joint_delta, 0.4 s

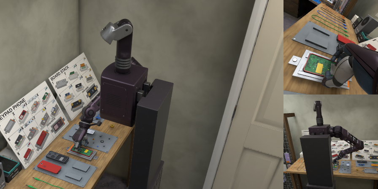R joints 35 49 -90 102 72 -28 -28, 280 -77 883, -19 6 -98, 26 97 1, 17, tips 14 17 91, 14 57 92, 5 36 62, -8 34 55, -17 32 50. Torso joints 876. Base. Camera -373 1086 2077, 25 -81 -53, -93 -34 9

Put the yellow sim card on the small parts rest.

R343526646566196501817492t501506499i500496499m500500500r499500499l500501500 B500500500
